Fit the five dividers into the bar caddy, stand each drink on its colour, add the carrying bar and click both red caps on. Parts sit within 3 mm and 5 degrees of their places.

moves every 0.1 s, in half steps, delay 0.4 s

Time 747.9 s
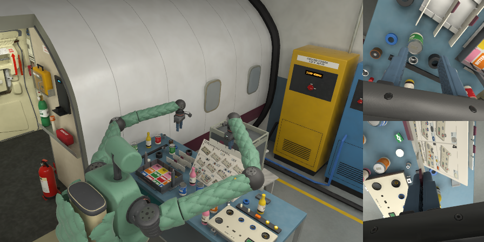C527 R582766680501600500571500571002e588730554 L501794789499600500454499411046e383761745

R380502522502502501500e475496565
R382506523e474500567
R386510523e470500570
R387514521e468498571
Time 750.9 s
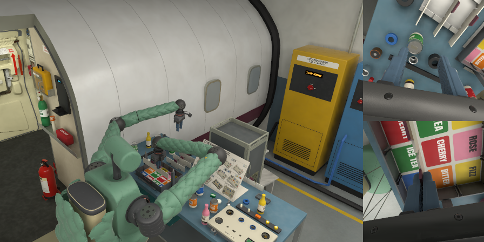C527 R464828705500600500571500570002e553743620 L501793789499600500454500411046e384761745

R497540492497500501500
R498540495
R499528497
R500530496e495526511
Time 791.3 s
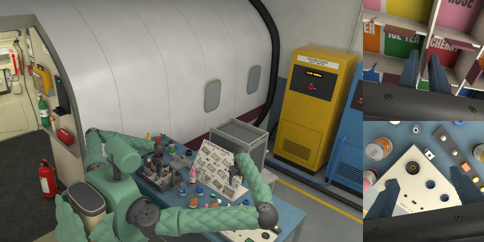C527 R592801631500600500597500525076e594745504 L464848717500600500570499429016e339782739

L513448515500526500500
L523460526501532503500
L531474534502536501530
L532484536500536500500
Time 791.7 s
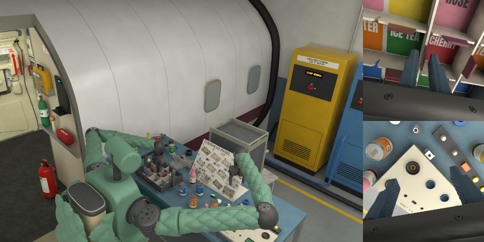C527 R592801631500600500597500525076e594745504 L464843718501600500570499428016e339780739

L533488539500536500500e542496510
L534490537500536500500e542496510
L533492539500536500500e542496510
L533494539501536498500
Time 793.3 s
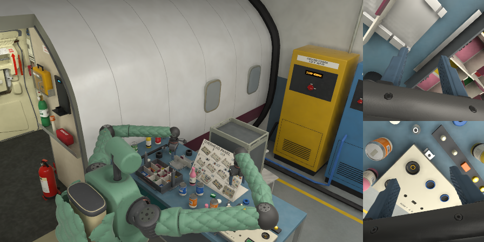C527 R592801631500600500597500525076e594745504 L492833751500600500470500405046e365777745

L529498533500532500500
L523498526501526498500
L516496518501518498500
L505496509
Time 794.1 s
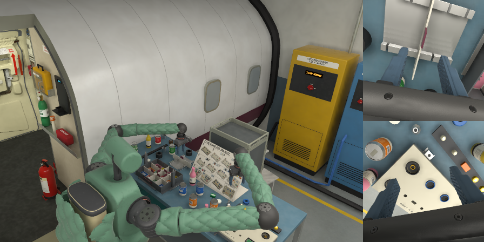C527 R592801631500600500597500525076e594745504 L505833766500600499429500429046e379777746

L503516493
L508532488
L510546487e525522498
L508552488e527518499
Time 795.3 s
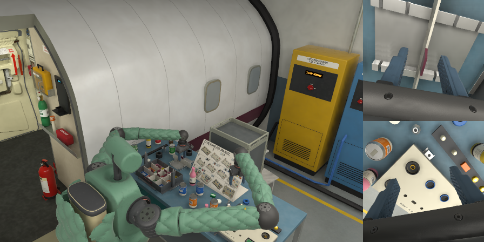C527 R592801631500600500597500525076e594745504 L508847764500600500429500430046e382782745

L499498497500500500460
L497498497500500500462
hold
L498496499
hold
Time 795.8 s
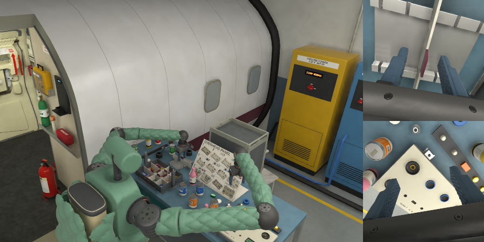C527 R592801631500600500597500525076e594745504 L508848764500600500429500430038e382783745

hold
hold
hold
hold
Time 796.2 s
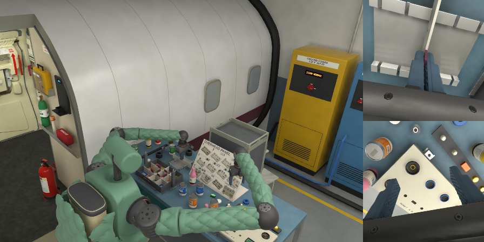C527 R592801631500600500597500525076e594745504 L508848764500600500429500430002e382783745

hold
L498496499
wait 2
L496472498
L496446498
L495426496500492500500
L488422492500484500500e506476501
L474440484500474500500e493476501
L462462476500466500500
L453476474500462500500
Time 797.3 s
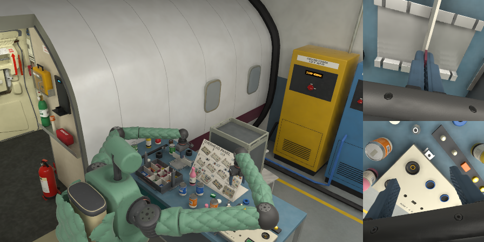C527 R592801631500600500597500525076e594745504 L507842764500600500429500430002e381781746

L451482473500464500500
L450490470499464502500
L451492469497462501500
L451492469498462499500
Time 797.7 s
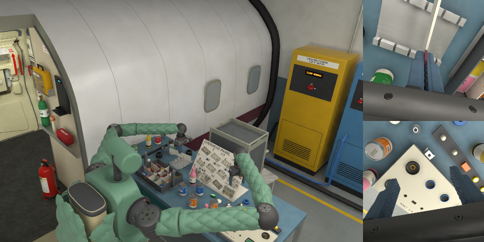C527 R592801631500600501597500525076e594745504 L503830761500600500444500417002e376775746

L450494470500462500500e464498497
L450494470500462500500
L451494469500462500500
L451498469500464500500
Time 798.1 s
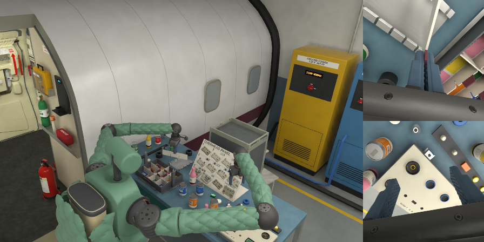C527 R592801631500600500597500525076e594745504 L492827754500600500469500405002e365775745

L452496471500464500500
L450494470498462499500
L451494469497462501500
L451496469499464502500
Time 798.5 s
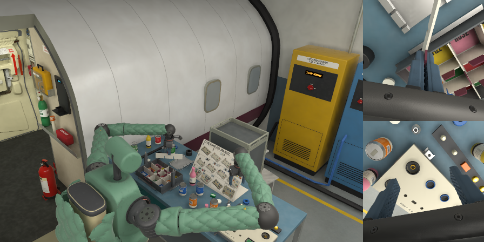C527 R592801631500600500597500525076e594745504 L481827748500600500498500400002e354775743

L451496469500464500500e467498491
L449496468500462500500e461496489
L451494469500462500500
L452496471500464500500
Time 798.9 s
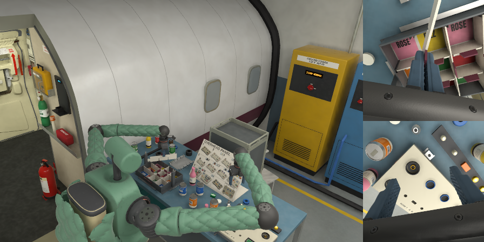C527 R592801631500600500597500525076e594745504 L470826742500600500527500404002e343775741

L457496474500468500500
L466496478500474500500
L475496482500480500500
L487496490
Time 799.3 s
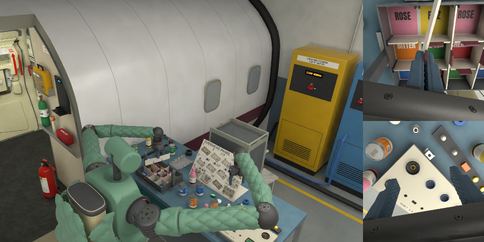C527 R591801631500600500597500525076e594745504 L459826735500600500553500415002e333775737

hold
L499498497499500502500
hold
L499502497
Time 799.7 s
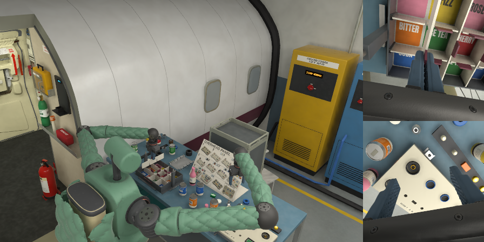C527 R591801631500600500597500525076e594745504 L452826731500600500569500428002e325775734

L499526497
L499552497
L501548498
L501532498
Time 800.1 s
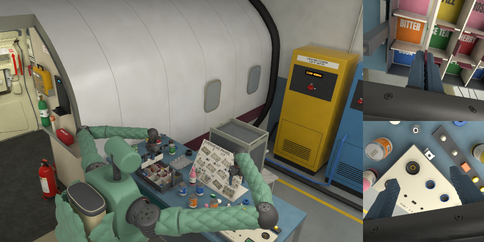C527 R592801631500600500597500525076e595745504 L451826730500600500570500429002e325775734

L500530496e511506505
L499538497e511508505
L499540497e511512505
L499536497e513510506
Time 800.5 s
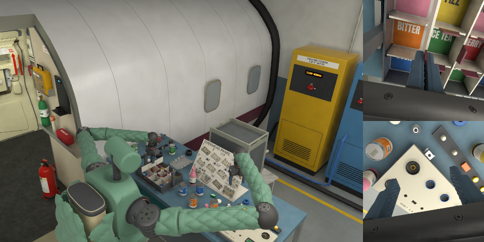C527 R591801631500600500597500525076e594745504 L451835730499600500570500429002e325778734

L499524497
L501512498
L501504498
L499500497
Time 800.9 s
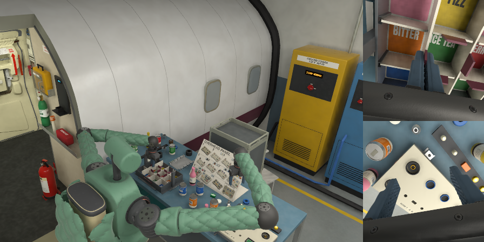C527 R591801631500600500597500525076e594745504 L451843730500600500570500429002e325779734

hold
hold
L499498497500500500514
hold
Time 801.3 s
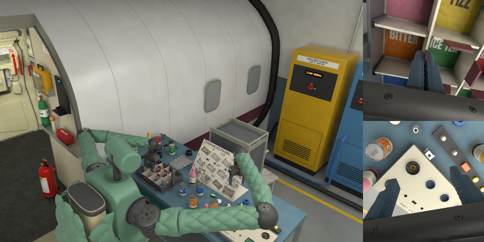C527 R592801631500600500597500525076e594745504 L451848730500600500570500429002e326780735

hold
hold
L499492497
L499472497
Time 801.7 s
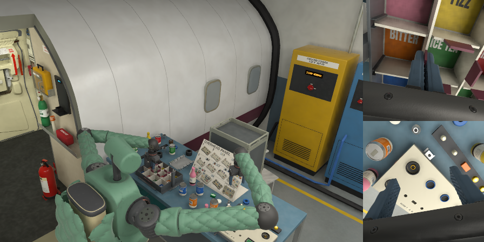C527 R592801631500600500597500525076e594745504 L451848730500600500570500429003e325780734

L499448497
L499418497
L498398499
L488390503
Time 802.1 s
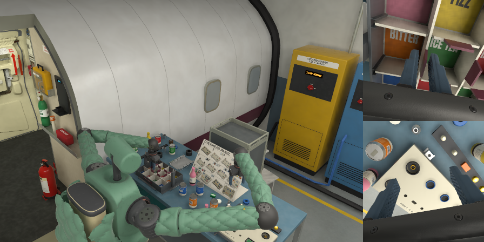C527 R592801631500600500597500525076e594745504 L451847730500600500570500429016e325780734

L473394510500500500540e487476494
L454408519500500500540e469476486
L434422529500500500540
L415446536500500500530
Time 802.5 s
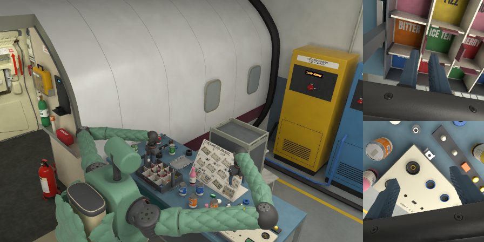C527 R591801631500600500597500525076e594745504 L451829731500600500570500429016e324776734

L407470539
L403488544
L402502545
L404520542
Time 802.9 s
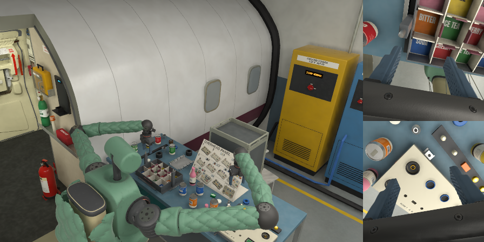C527 R592801631500600500597500525076e595745504 L439810736500600500570500429074e315772730

L413534537
L432556528
L451570520
L473564510
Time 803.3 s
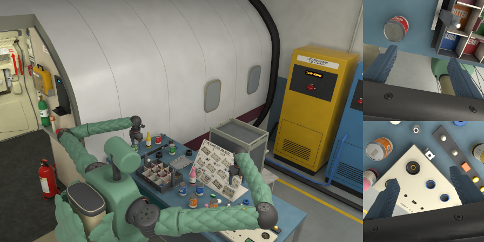C527 R591801631500600500597500525076e595745504 L417809746500600500570499429076e297773718

L489548504
L498524499
hold
hold
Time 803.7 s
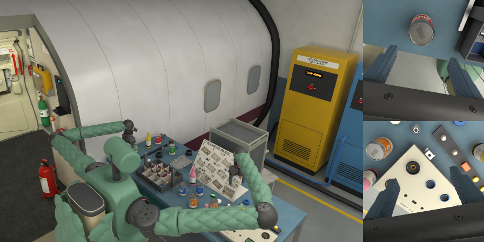C527 R591801631500600500597500525076e595745504 L403823752500600499570500429076e286774708

L500496496
hold
hold
L502496496
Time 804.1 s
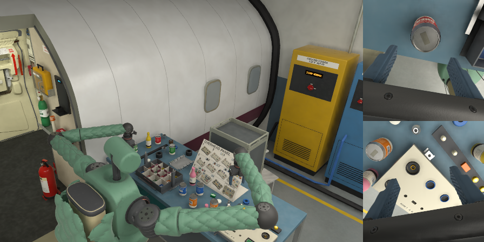C527 R592801632500600500597500525076e595745504 L403828753500600500570500429076e285774707

hold
L502496496
hold
hold
hold
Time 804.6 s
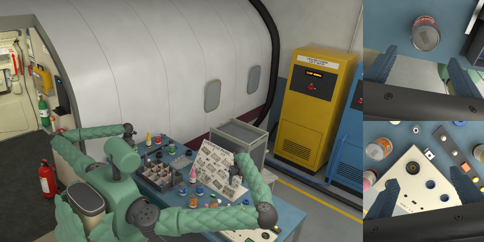C527 R591801631500600500597500525076e595745504 L403828753500600500570500429076e285774707

L505512502
L509530509
L511544509
L511552509
L506542505
L501528498
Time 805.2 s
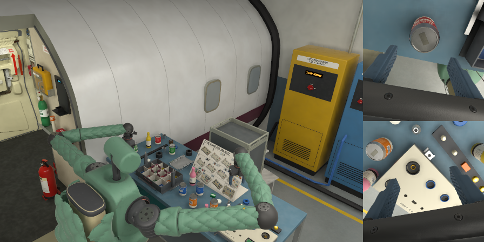C527 R591801631500600500597500525076e595745504 L404829753500600500570500429076e285774708

L500516496
L499506497
hold
hold
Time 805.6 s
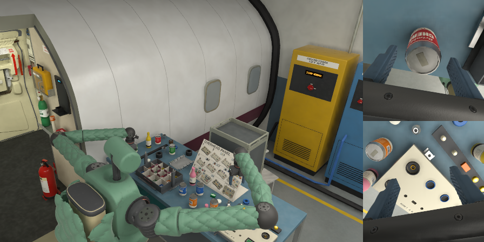C527 R592801632500600500597500525076e595745504 L406840755500600500570500429076e288775710

L501496498500500500469
hold
hold
hold
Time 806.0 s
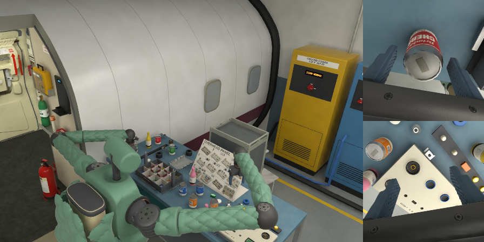C527 R591801631500600500597500525076e595745504 L406843755500600500570500429076e288775710

hold
hold
L500496496502500501492
L500492496
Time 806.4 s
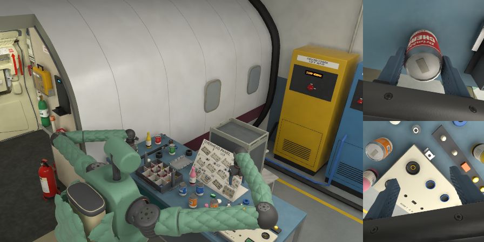C527 R591801631500600500597500525076e595745504 L406843755500600500570500429052e288775710

L499476497
L502452496
L508426488
L517410477
L531416461
L546428446
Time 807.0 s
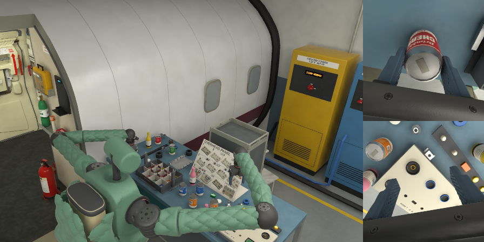C527 R591801632500600500597500525076e595745504 L406841755500600500570500429051e288775710

L556450435
L562466427
Re501500512 L565480424e557494544
L566488423
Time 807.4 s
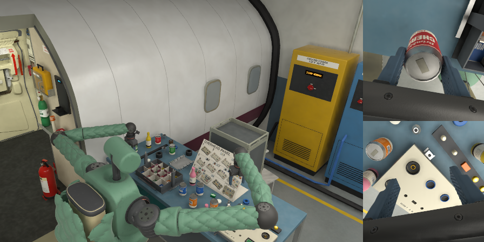C527 R591801631500600500597500525076e595745504 L410825751500600500570500429051e289774711

L572492414
L568496419
L563496425
L558496432
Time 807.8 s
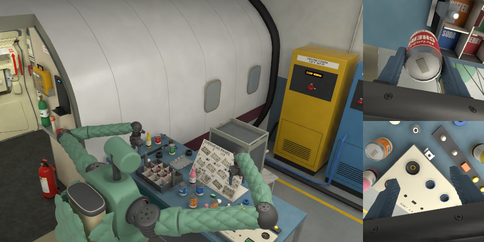C527 R592801631500600500597500525076e595745504 L422817737499600500570501429051e298774718

L546498442e566496534
L532496460e550496525
L516496479e528498515
L504496491e514500508
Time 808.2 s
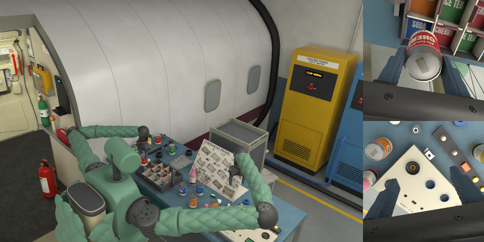C527 R592801631500600500597500525076e594745504 L437817720499600501570501429051e312773728

hold
hold
hold
L501496498500500500500
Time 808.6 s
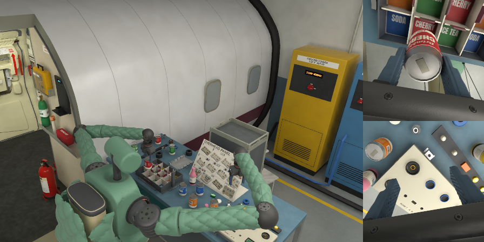C527 R592801631500600500597500525076e594744504 L445817711500600500570501429051e321772732

L501506498
L499524497
L498542499
L498556499
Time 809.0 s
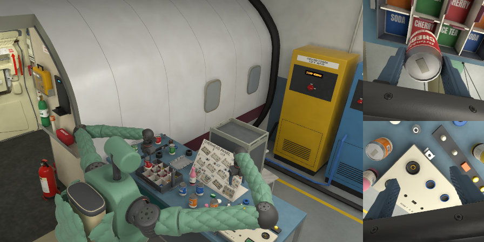C527 R591801631500600500597500525076e594744504 L445817711500600500570500429051e321772733

L499566497
L499568497
L501558498
L501542498e508508506
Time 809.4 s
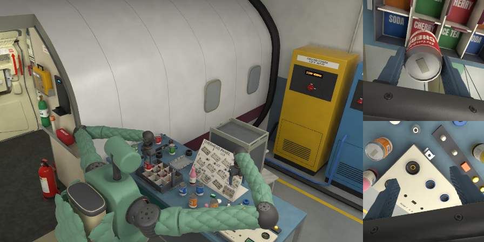C527 R592801631500600500597500525076e594744504 L445822711500600500570500429051e321773732

L499528497
L499512497
L499504497500500500510
L499498497498500499509
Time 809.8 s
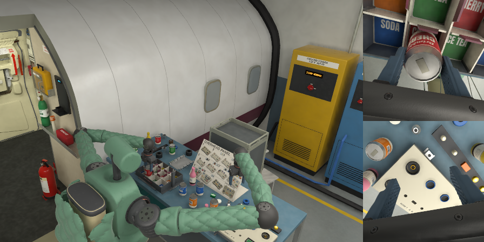C527 R592801631500600500597500525076e594744504 L445837711500600500570500429051e321778732

hold
hold
hold
hold
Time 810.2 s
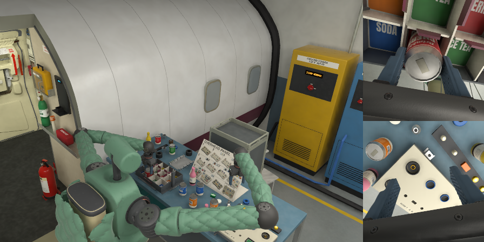C527 R591801631500600500597500525076e594744504 L445842711500600500570500429051e321778732

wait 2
L499474497
L503452493
L518440471
L532444444
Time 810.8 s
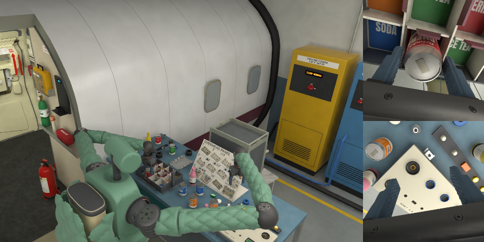C527 R592801631500600500597500525076e594744504 L445842711500600499570499429060e320778732

L538458421502500501500e577488533
L541478406502500501516e587492535
L541488400500500500500e601498533
L544494404e609502532
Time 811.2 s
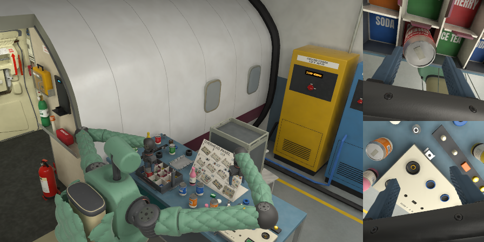C527 R591801631500600500597500525076e594744504 L448832707500600499570499429060e323777733

L557496409e624502528
L571498422e639502524
L586498442e637504518
L597498461e634504511
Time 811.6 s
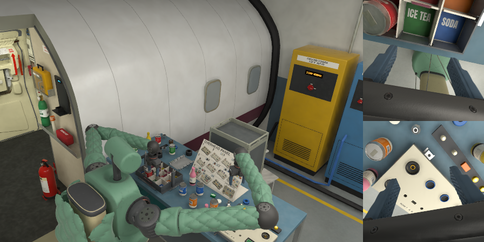C527 R592801631500600500597500525076e594744504 L457828688500600500570500429076e340775740

L602498479e624504504
L602496489e609504497
L599496495e602506494
L590496495e587504492
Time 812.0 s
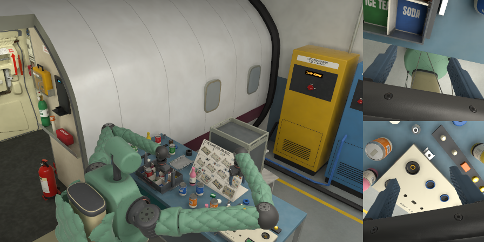C527 R592801631500600500597500525076e594744504 L474828673500600500570500429076e368774745

L570498492e576506488
L549498489e557506491
L523496493
hold
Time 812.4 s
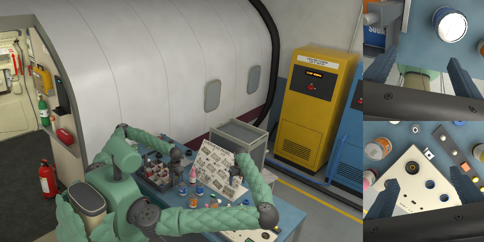C527 R592801631500600500597500525076e594744504 L497828670499600500570500429076e393774745

hold
hold
hold
hold
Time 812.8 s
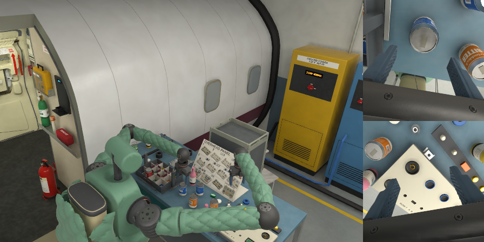C527 R592801631500600501597500525076e594744504 L507828669500600500570500429076e405774743

L497500501
L495500502
hold
L495496502
hold
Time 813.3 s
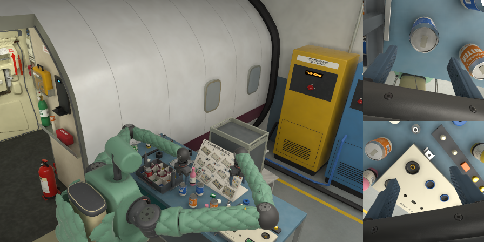C527 R592801631500600501597500525076e594744504 L507828669500600500570500429076e405774743

hold
L503514503
L507532508
L507544510
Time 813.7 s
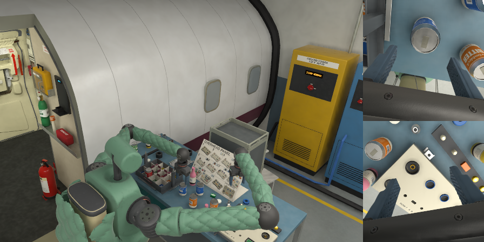C527 R592801631500600501597500525076e594744504 L506828669500600500570500429076e404774743

L508550510
L504544506
L499530502
L496518500e505508498
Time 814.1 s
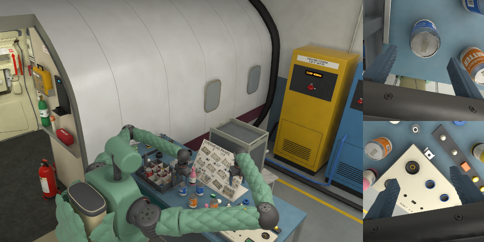C527 R592801631500600501597500525076e594744504 L507832670500600500570500429076e405776743

L496508498
hold
hold
L497498501500500500469
